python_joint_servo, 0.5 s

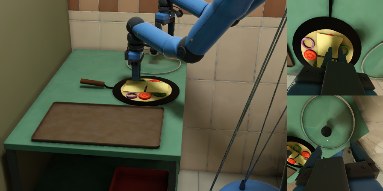R joints 0 37 71 0 -108 0, 640 -216 138, 0 0 -100, 0 -100 0, 94. L joints -16 30 67 0 -97 42, 595 67 51, 0 0 -100, 43 -90 0, 22. Torso joints 663. Base. Camera -372 1337 786, 52 -72 -46, -81 -59 0
right.servo_j([0.000, 0.640, 1.246, 0.000, -1.887, 0.001])
right.gripper.move(0.094)
left.servo_j([-0.282, 0.529, 1.165, 0.000, -1.689, 0.729])
left.gripper.move(0.022)
torso.move(0.663)
base.move(0.000, 0.000, 0.000)

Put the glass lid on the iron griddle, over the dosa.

right.servo_j([0.000, 0.641, 1.245, 0.000, -1.886, 0.000])
left.servo_j([-0.121, 0.386, 1.439, 0.003, -1.827, 0.266])
left.gripper.move(0.007)
